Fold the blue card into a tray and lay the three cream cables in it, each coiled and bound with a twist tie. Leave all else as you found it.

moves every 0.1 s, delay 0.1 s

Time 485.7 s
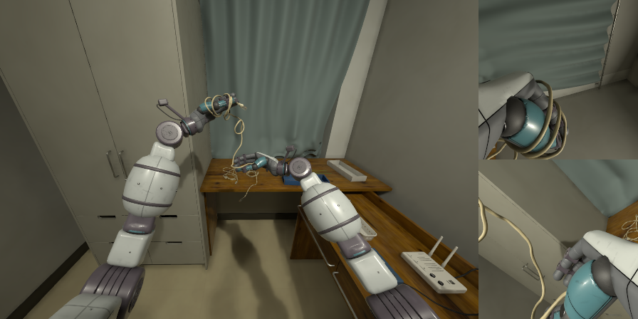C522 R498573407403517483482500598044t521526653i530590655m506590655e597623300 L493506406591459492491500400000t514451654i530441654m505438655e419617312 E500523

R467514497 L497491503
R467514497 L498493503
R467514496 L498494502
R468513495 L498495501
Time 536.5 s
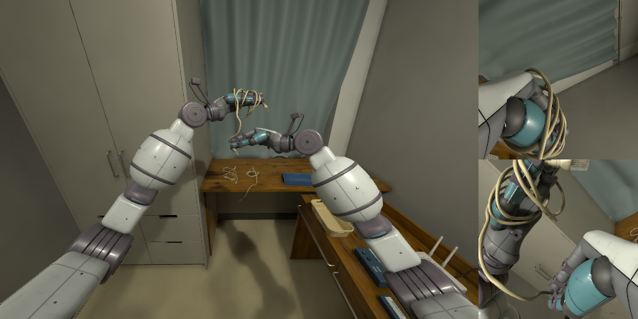C522 R496543392404521483482500598000t521544654i530564655m506564655e607608306 L517505409599486491491500400000t514451654i530441654m506438655e410594322 E500523

Rt503529489i499484492m501489495
hold
Rt502521493i499487495m500493497
Rt501513496i499492497m500498499
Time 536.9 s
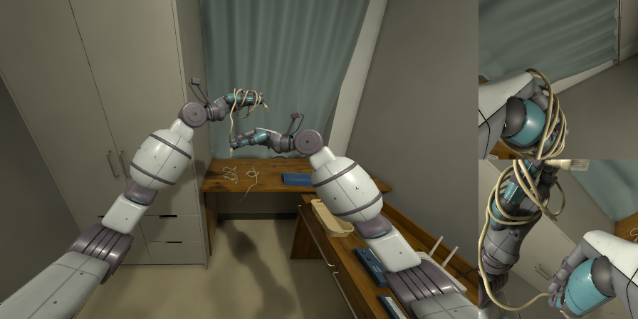C522 R496543392404521483482500598000t522547653i530564655m507559654e607608306 L517505409599486491491500400000t514451654i530441654m506438655e410594322 E500523

hold
R499500499m500498499
Rt501509497i500495498m500499499
Rt500507498i500496499
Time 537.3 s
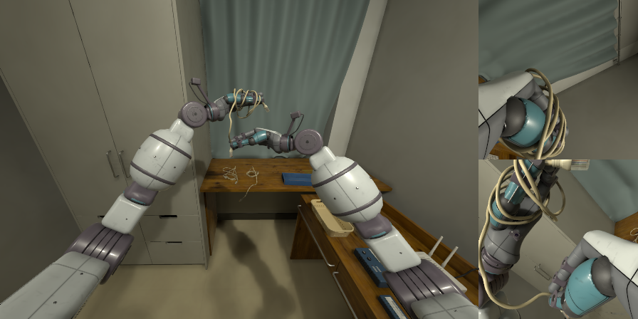C522 R496543392404521483482500598000t522547653i530564655m506559654e607608306 L517505409599486491491500400000t514451654i530441654m506438655e410594322 E500523

hold
Rt500508498
Rt501508498i499494498
Rt501509497
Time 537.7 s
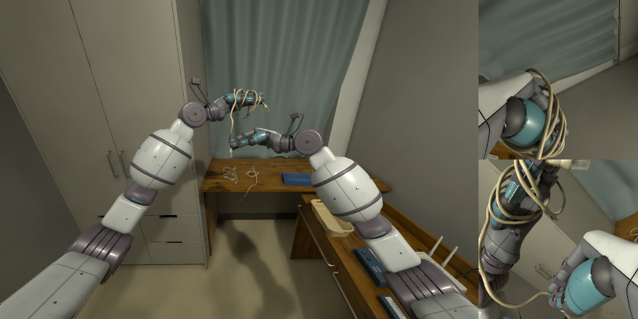C522 R496543392404521483482500598000t521548653i530564655m506560654e607608306 L517505409599486491491500400000t514451654i530441654m506438655e410594322 E500523

Rt501510497i499493497m500498499
Rt501511497i500493497m500497499
Ri500492497
Rt501512496
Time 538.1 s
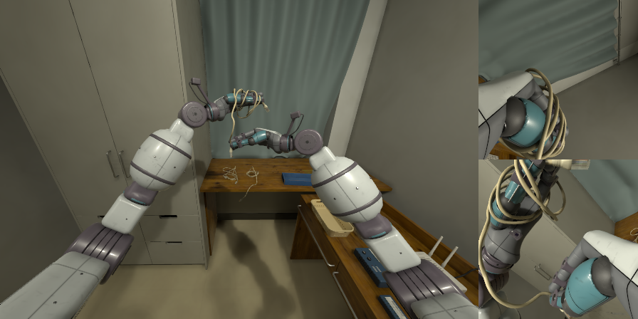C522 R496543392404521483482500598000t521549653i529564655m506560654e607608306 L517505409599486491491500400000t514451654i530441654m506438655e411594322 E500523

hold
Ri499491496
R506502502500499499500
R515505505501498497500
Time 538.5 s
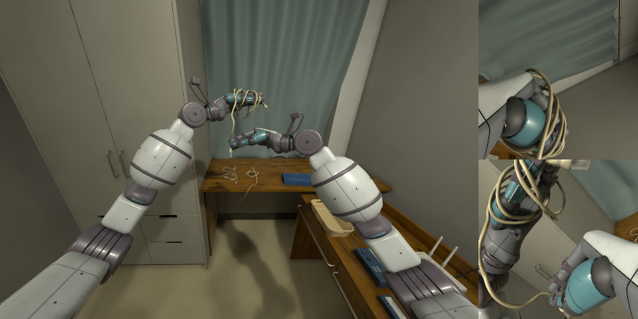C522 R496543392404521483482500598000t521549653i530564655m506559654e607608306 L517505409599486491491500400000t514451654i530441654m506438655e410594322 E500523

R523508507501497496500i500491497
R526509508501497496500
R526509507501496496500
R524510507501497496500
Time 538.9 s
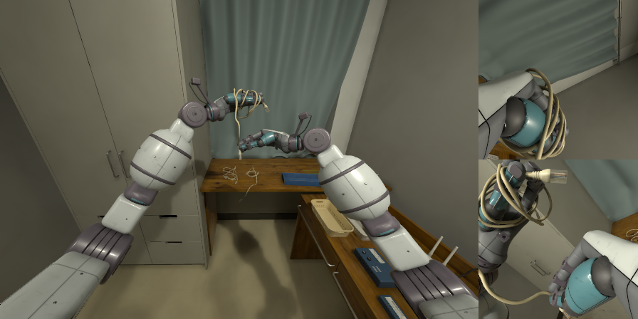C522 R505547395406526479478500598000t521550653i530565655m506560654e610606305 L517505409599486491491500400000t514451654i530441654m506438655e410594322 E500523

R522511507500497497500
R521513506500498498500
R520513505
R519515505500499499500
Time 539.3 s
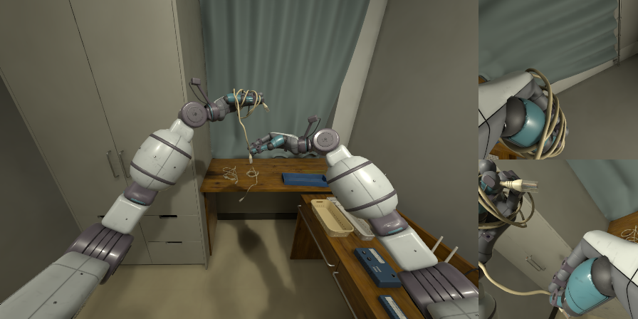C522 R514551397408530476475500597000t521550653i530565655m506560654e613605303 L517505409599486491491500400000t514451654i530441654m506438655e411594322 E500523

R518515504 Lt509480494i499508497m500506497
R516515504 Lt509477493i499510496m500507497
R515515503 Lt510474491i499512495m500508496
R514515503t501511496i499490496 Lt510472490i499514494m501509496
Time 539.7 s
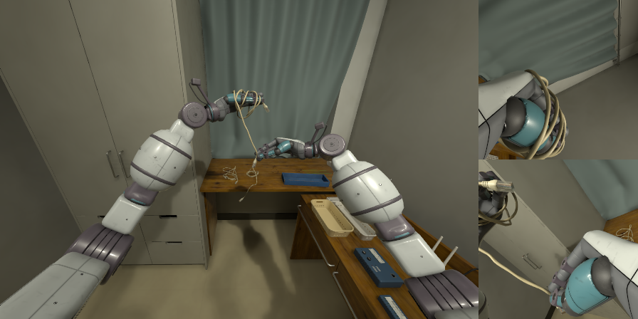C522 R521557399408530475474500597000t521550653i530565655m506559654e616607300 L517506409599486491491500400000t514451654i530441654m506437655e411594322 E500523

R514515502t501512496m500497498 Lt510469488i498516493m501510495
R513516502t501513496i499489496 Lt510466486i497516492m501511494
R512515501t501514495i499488495m501496498 Li495514493
R511515501t501514495 Li496516492
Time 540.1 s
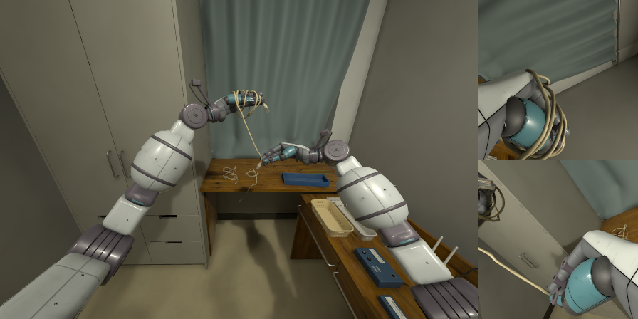C522 R528564400408530475474500597000t521552652i530563655m506559653e617610297 L517505409598485491491501400000t514450654i531442654m505437655e411595322 E500523

R510513500t502514495i500488495 Lt510473490i499514494m502509496
R510513500t502515494i500487495m500496498 Lt509480493i500509496m502507497
R508509500t501509497i500492497m500500499 Lt508483494i498507497m501506497
R504504501m500501499 Li499507497
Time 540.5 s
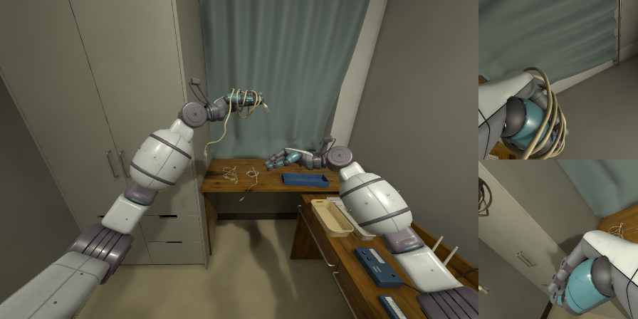C522 R531569400408531475474500597000t521552652i531564655m506559654e619612294 L517505409599486491491500400000t514451654i530442653m506438655e411594322 E500523

Rt501510497 Lt508481495
R499500500t502512496i498490496m500499499 Lt509481495
Rt501506497i499494497m500501499
Rt500499500i500498499m499503501
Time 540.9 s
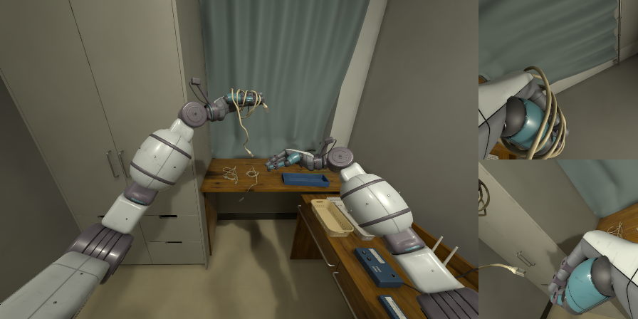C522 R532570400408531475474500597000t521552652i530565655m506561653e619613294 L517505409599486491491500400000t514451654i530442653m505438655e411594322 E500523

Rt500498500i501498499
Ri500498499
hold
hold
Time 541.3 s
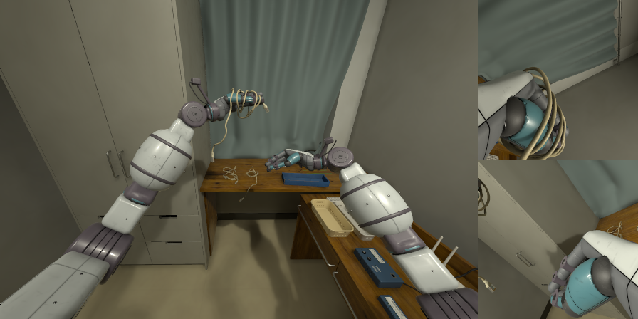C522 R532570400408531475474500597000t521550652i531565655m505563654e619613294 L517505409599486491491500400000t514451654i530442653m505438655e410594322 E500523

hold
hold
hold
hold
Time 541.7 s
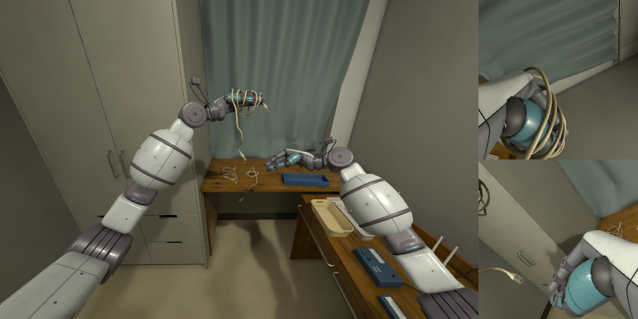C522 R532570400408531475474500597000t520550652i530565654m505563654e619613294 L517505409599486491491500400000t514451654i530442653m505438655e411594322 E500523

Rt501501500
hold
hold
hold
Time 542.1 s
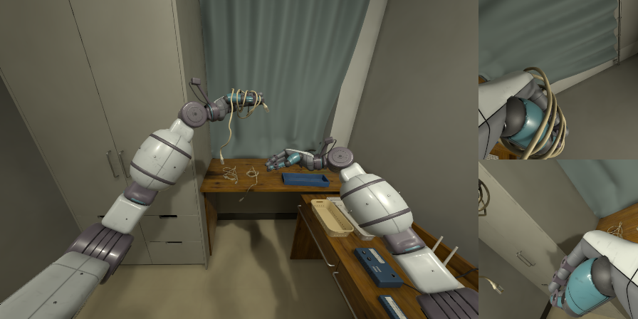C522 R532570400408531475474500597000t521550652i530565654m505563654e619613294 L517505409599486491491500400000t514451654i530442653m505438655e411594322 E500523

hold
Rt501502500
Rm501500500
hold
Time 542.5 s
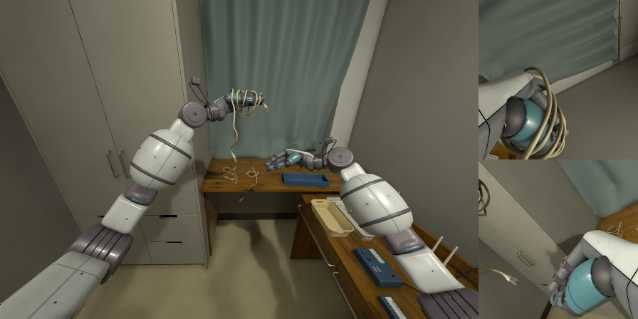C522 R532570400408531475474500597000t521550653i530565654m505564654e619613294 L517505409599486491491500400000t514451654i530442653m505438655e410594322 E500523

Rt501501499i500497499
hold
hold
hold
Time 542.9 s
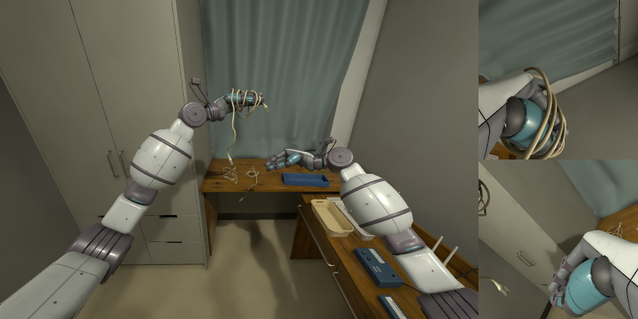C522 R532570400408531475474500597000t521550652i531565654m506564654e619613294 L517505409599486491491500400000t514451654i530442653m505438655e410594322 E500523

hold
Rt501502500i499497499
hold
hold
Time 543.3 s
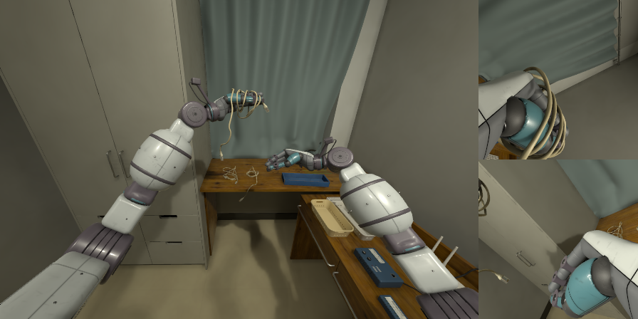C522 R532570400408531475474500597000t521550652i530564654m506564654e619613294 L517505409599486491491500400000t514451654i530442653m505438655e411594322 E500523

hold
Ri500498500
R501490504499500500500
R503471510497500500500i500498499e500478516
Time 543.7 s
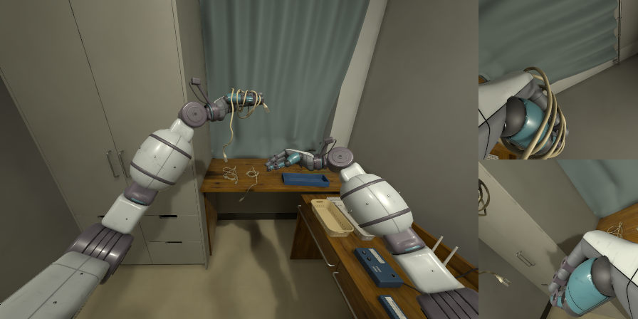C522 R532570400408531475474501597000t521550653i530565655m506564654e619613294 L517505409599486491491500400000t514451654i530442653m505438655e410594322 E500523

R505454515495499501500e498467524
R506450516494499501500
R504452516493499501500
R505451517494499501500
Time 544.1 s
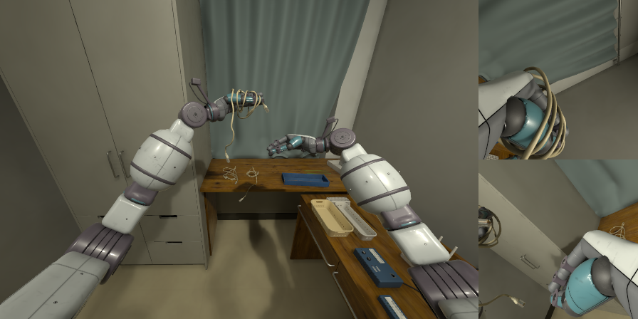C522 R534552406408527471473508596000t521550653i530565655m506564654e618602302 L517506409599486491491500400000t514451654i530442653m505438655e411594322 E500523

R504460513496500501500
R502480506498500500500
hold
hold
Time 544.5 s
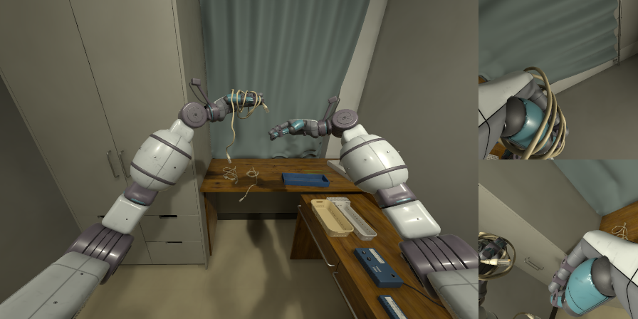C522 R536539410408525469471512595000t521550652i530565655m506564654e615590310 L517506409599486491491500400000t514451654i530442653m505438655e411594322 E500523

hold
Ri500497500
hold
Ri499497499
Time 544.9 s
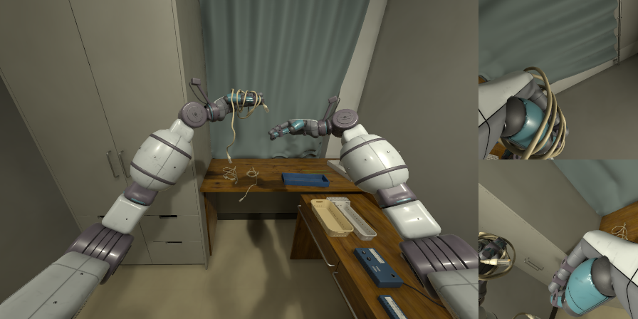C522 R536539410408525469472512595000t521550653i530565655m506564654e615590310 L517506409599486491491500400000t514451654i530442653m505438655e410594322 E500523

hold
hold
R500502500496500504500t500495501i501505501m499507501
R499504499489499510500t500471504i501528504m499524504
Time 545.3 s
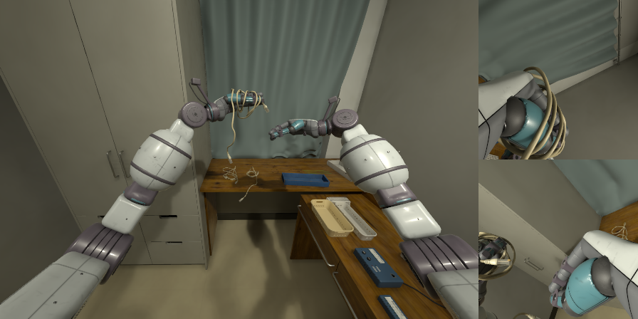C522 R536539410408524469472512595000t521550653i529565655m506564654e615590310 L517506409599486491491500400000t514451654i530442653m505438655e410594322 E500523

R498506498485498514500t500448502i500546503m499548503
R498505497484497516500t501450500i499549500m500549500
R497505497484497516500t501464497i499537496
R497505496484498516500i500519496m501520496
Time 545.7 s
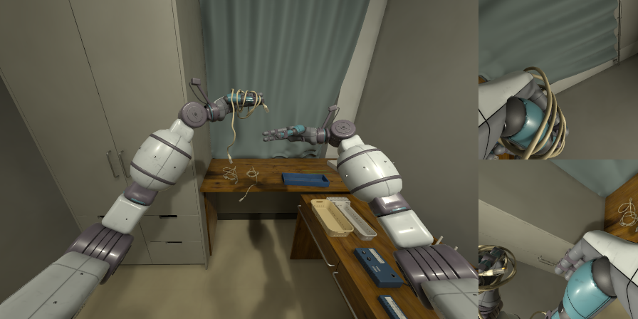C522 R535540409406502465466524591080t521506656i530607659m505606658e612597309 L517506409599486491491500400000t514451654i530442653m505438655e410594322 E500523

R497505496484498515500
R497506496484497516500
R497505496484497516500
R496506496484498516500
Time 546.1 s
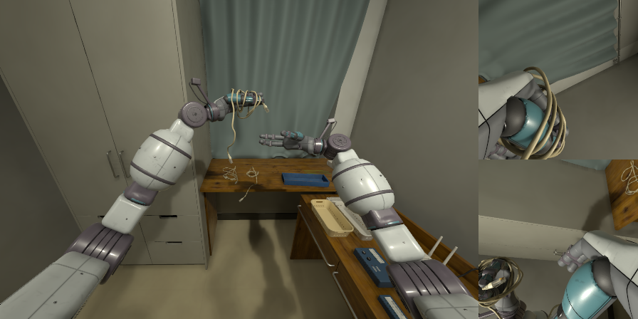C522 R534541407412470465455537581116t521490653i530626655m506626654e608606306 L517505409599486491491500400000t514451654i530442653m505438655e410594322 E500523

R496505495484498515500e494522488
R496505495484497515500e494522487
R497504495484497516500
R496506495484498516500
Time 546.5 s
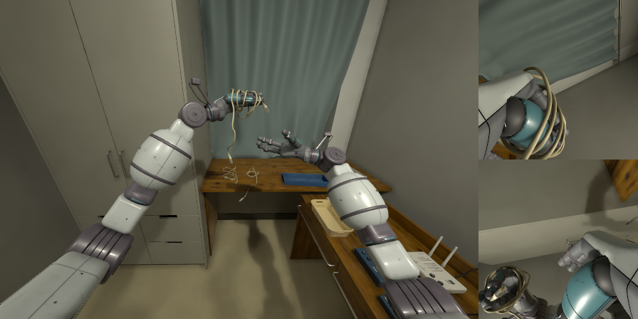C522 R533541406420447471445543572116t522490653i530626655m506626654e605615301 L517506409599486491491500400000t514451654i530442653m505438655e410594322 E500523

R495505495484498516500
R495504495484498516500
R496504494484497516500
R496504494484497515500
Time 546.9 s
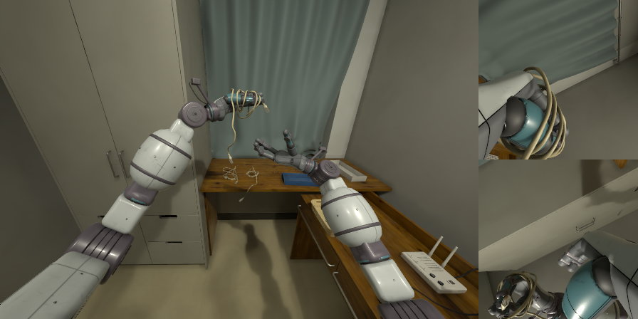C522 R531542404438422486432544558116t522490653i530626655m506626654e601626295 L517506409599486491491500400000t514451654i530442653m505438655e411594322 E500523

R495503494484498515500
R495503494484498516500
R495503494484498516500
R495503494485497515500
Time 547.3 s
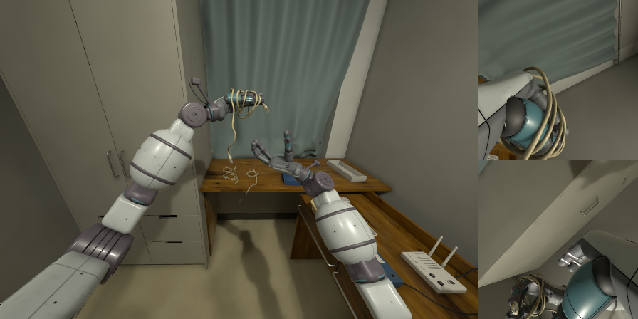C522 R531543403455411502422540547116t522490653i530626655m506626654e597635288 L517506409599486491491500400000t514451654i530442653m505438655e410594322 E500523

R494501494486498514500
R493500494486498514500
R493497494488498512500
R493496495489498510500
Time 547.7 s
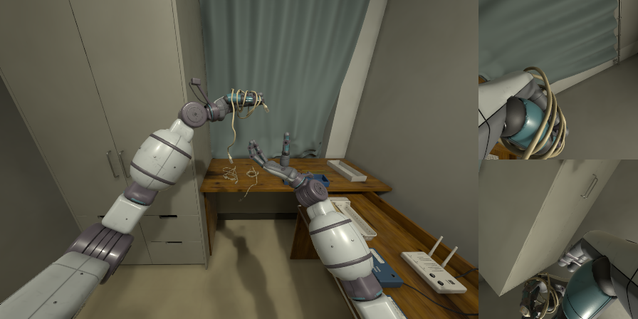C522 R529543401477405523412530536116t522490653i530626655m506626654e593641282 L517506409599486491491500400000t514451654i530442653m505438655e410594322 E500523

R492493496491499509500
R491493497492499507500
R490491498494499505500
R490488498496499504500
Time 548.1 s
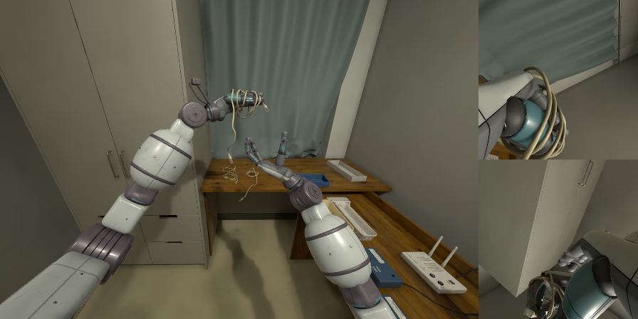C522 R526540400487407534408524531116t522490653i530626655m506626654e593643280 L517506409599486491491500400000t514451654i530442653m505438655e411594322 E500523

R488486498
R488485499499500501500
R488484500
R488484500
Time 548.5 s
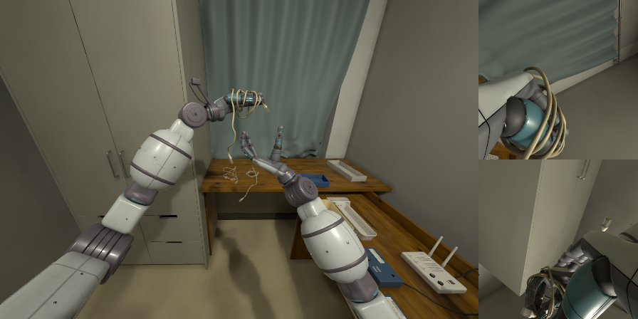C522 R521535400490408537407522530116t522490653i530626655m506626654e594640283 L517506409599486491491500400000t514451654i530442653m505438655e411594322 E500523

R487484499
R488485499
R491488499
R496494500
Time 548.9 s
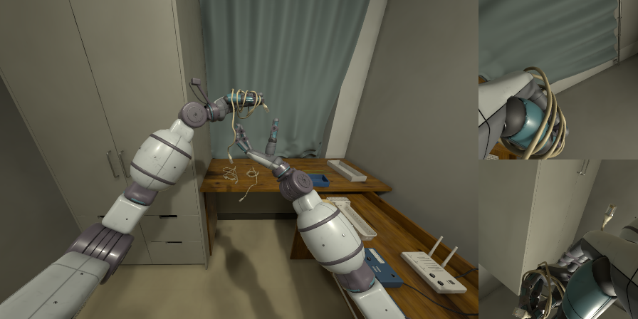C522 R516528399490408537407522530116t522490653i530626655m506626654e595636289 L517506409599486491491500400000t514451654i530442653m505438655e411594322 E500523

hold
hold
hold
R499499500
R497495502
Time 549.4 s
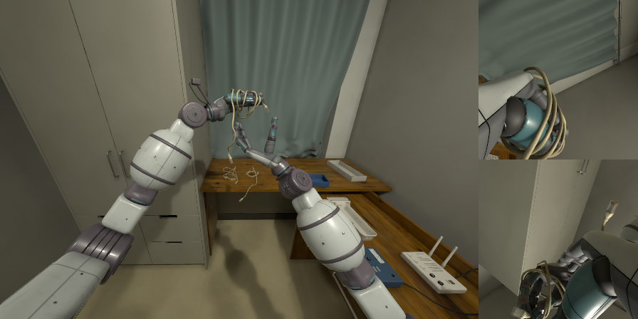C522 R515527399490408537407522530116t522490653i530626655m506626654e595634290 L517506409599486491491500400000t514451654i530442653m505438655e410594322 E500523

R496489504
R495486505
R496486505
R497488505
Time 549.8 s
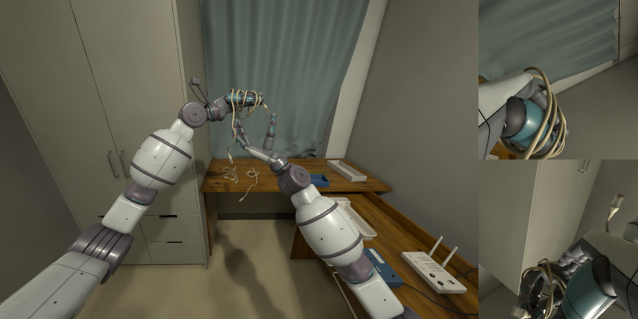C522 R514523401490408537407522530116t522490653i530626655m506626654e596631293 L517505409599486491491500400000t514451654i530442653m505438655e411594322 E500523

R498488505
R501488504
R503489503
R505491502
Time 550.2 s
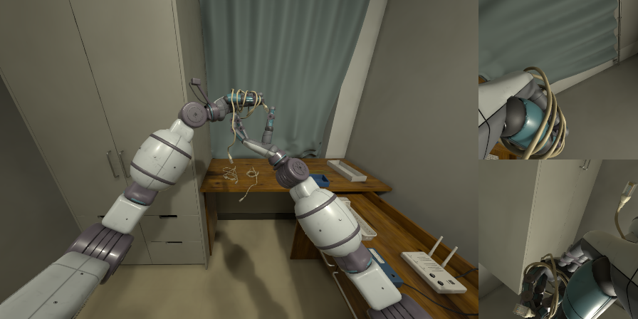C522 R513518403490408537407522530116t522490653i530626655m506626654e597627297 L517506409599486491491500400000t514451654i530442653m505438655e411594322 E500523

R507494501
R509495500
R510496500
R511498499
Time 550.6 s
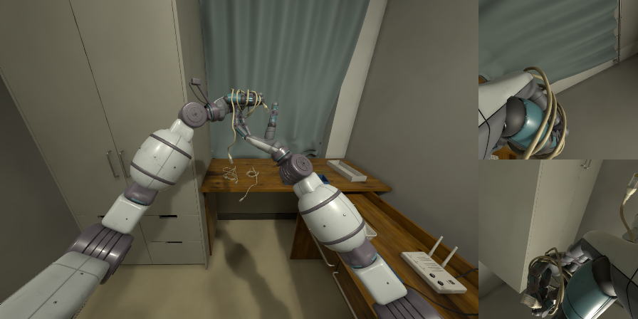C522 R516515403490408537407522530116t522490653i530626655m506626654e600624298 L517506409599486491491500400000t514451654i530442653m505438655e411594322 E500523

R511501499
R511502499
R511502499
R511503499
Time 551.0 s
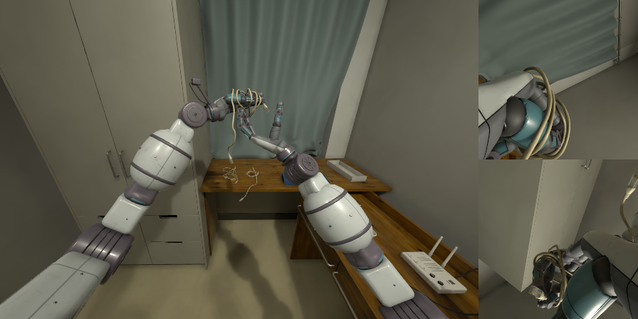C522 R520515403490408537407522530117t522490653i530627654m506627654e602624296 L517506409599486491491500400000t514451654i530442653m505438655e411594322 E500523

R510503499
R506502499
R502500500
hold
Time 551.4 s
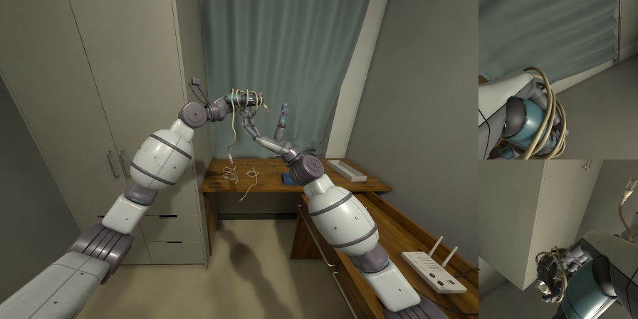C522 R524516402490408537407522530117t522490653i530627654m506627654e604625294 L517506409599486491491500400000t514451654i530442653m505438655e410594322 E500523

Ri500499500
hold
R500501499
R496504499i500499501
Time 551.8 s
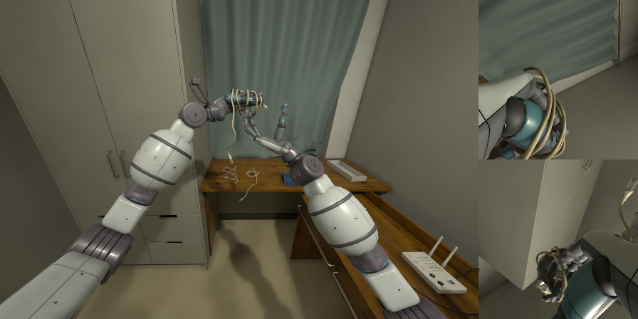C522 R524516403490408537407522530116t522490653i530626654m506626654e603625294 L517506409599486491491500400000t514451654i530442653m505438655e411594322 E500523

R490508498
R486509499
R485507500
R485504501
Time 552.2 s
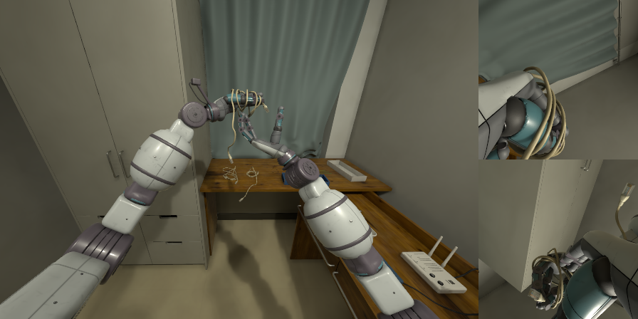C522 R520519402490408537407522530116t522490653i530625655m506626654e601627294 L517506409599486491491500400000t514451654i530442653m505438655e411594322 E500523

R486502501i500501499
R488499501
R491496502
R495493503i500501500
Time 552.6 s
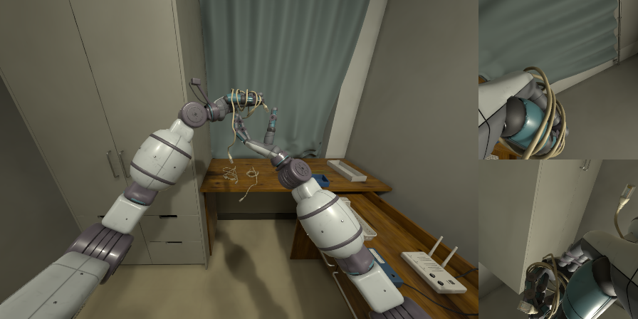C522 R514520403490408537407522530116t522490653i530626654m506626654e597628295 L517506409599486491491500400000t514451654i530442653m505438655e411594322 E500523

R498490503
R501489502
R504490502
R506491502
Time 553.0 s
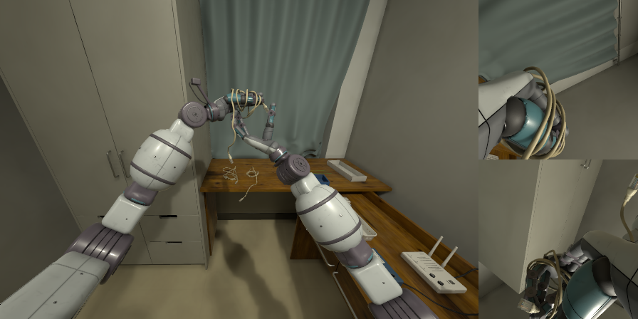C522 R514516404490408537407522530116t522490653i530626654m506626654e598625298 L517506409599486491491500400000t514451654i530442653m505438655e411594322 E500523

R508493501
R509495500
R511497500
R512498500
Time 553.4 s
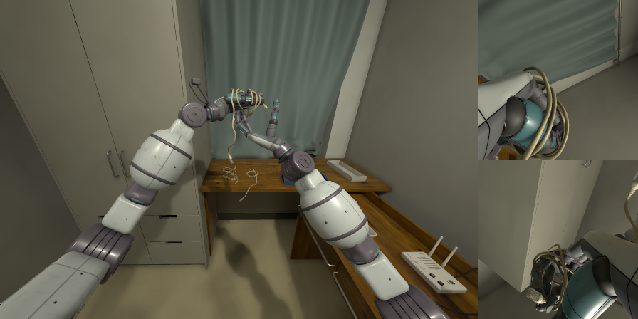C522 R517513404490408537407522530117t522490653i530627654m506626654e601622299 L517506409599486491491500400000t514451654i530442653m505438655e411594322 E500523

R512499499
R512500499i500498501
R512501499 Lt509479493i499509496m501506497
R508502500i501496501 Lt509476492i499511496m501507497
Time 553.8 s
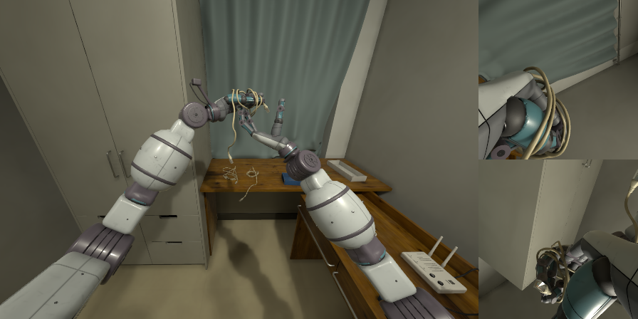C522 R522512404490408537407522529119t522490653i529629654m506629654e603622297 L518506409599486491491500400000t514451654i530442653m505438655e411594322 E500523

Ri501495502m500496501 Lt510473490i498512494m501508496
R502501501i501494502 Lt510470488i498514493m502509495
Rm501495501 Lt511468487i498516492m502511494
Rm501494501 Lt511467487i501518492
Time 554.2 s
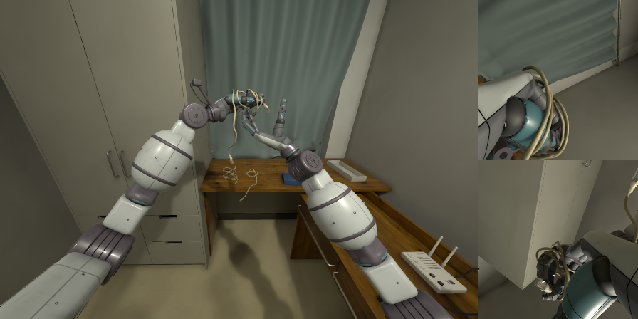C522 R523513403490408537407522529118t521490653i529628654m505629654e604622297 L518506409598485491491500400000t514450653i529441653m506437655e411594322 E500523

Ri501495501
Rm501494500
Ri502496501
hold
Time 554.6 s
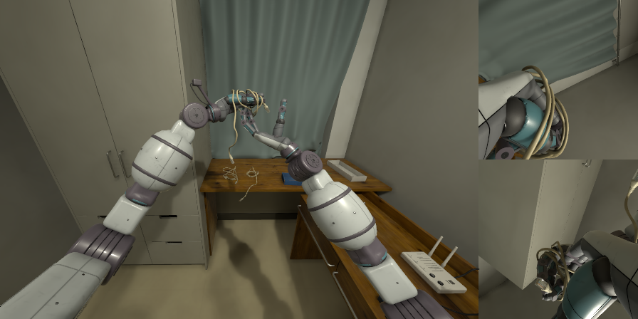C522 R523513403490408537407522529116t521490653i529625655m505627655e603622297 L518506409598485491491500400000t514450654i529441654m506437655e411594322 E500523

Rm501495500 Lt511467486
R503503500i501498501
R505507499
R506511498
